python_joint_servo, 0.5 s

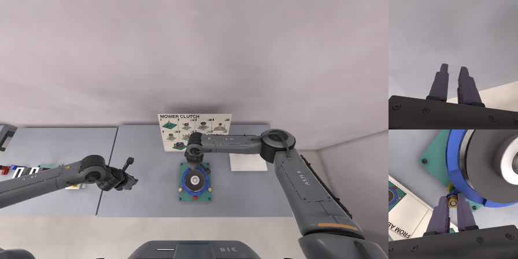R joints 63 10 -103 91 -73 -27 115, 338 -5 104, 0 -1 -100, -82 57 0, 18. L joints 75 73 -120 130 -56 -31 -72, 239 326 158, 0 0 -100, -50 -87 0, 20. Torso joints 642. Base. Head 0 67. Camera 218 0 901, 39 0 -92, 0 -100 0
right.servo_j([1.098, 0.180, -1.802, 1.595, -1.267, -0.470, 2.000])
right.gripper.move(0.018)
left.servo_j([1.306, 1.280, -2.094, 2.272, -0.972, -0.534, -1.250])
left.gripper.move(0.020)
torso.move(0.642)
base.move(0.000, 0.000, 0.000)
head.move(-0.001, 1.169)

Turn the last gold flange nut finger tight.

right.servo_j([1.100, 0.181, -1.799, 1.601, -1.271, -0.470, 2.011])
right.gripper.move(0.033)
